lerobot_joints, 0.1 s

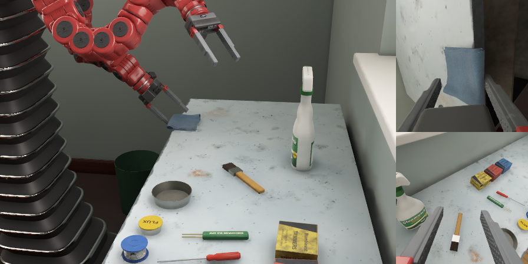R joints -16 8 17 31 -13 -39 -134, 659 -285 1193, 56 -57 -60, -71 -70 0, 60. L joints -47 -6 -4 29 -39 -23 -43, 464 1 909, 71 0 -70, -70 0 -71, 68. Torso joints 888. Camera 801 -1465 1526, -16 90 -41, 99 17 -2
{"right_j1.pos": -15.8, "right_j2.pos": 8.4, "right_j3.pos": 16.8, "right_j4.pos": 30.9, "right_j5.pos": -12.6, "right_j6.pos": -39.2, "right_j7.pos": -134.3, "right_grip.pos": 75, "left_j1.pos": -47.3, "left_j2.pos": -5.6, "left_j3.pos": -3.9, "left_j4.pos": 29.4, "left_j5.pos": -39.4, "left_j6.pos": -22.7, "left_j7.pos": -43.1, "left_grip.pos": 85, "t1.pos": 887.5}

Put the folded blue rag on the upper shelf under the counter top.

{"right_j1.pos": -15.8, "right_j2.pos": 8.4, "right_j3.pos": 16.8, "right_j4.pos": 30.9, "right_j5.pos": -12.6, "right_j6.pos": -39.2, "right_j7.pos": -134.3, "right_grip.pos": 75, "left_j1.pos": -48.2, "left_j2.pos": -5.8, "left_j3.pos": -4.6, "left_j4.pos": 29.1, "left_j5.pos": -41.4, "left_j6.pos": -22.1, "left_j7.pos": -41.5, "left_grip.pos": 42, "t1.pos": 887.5}
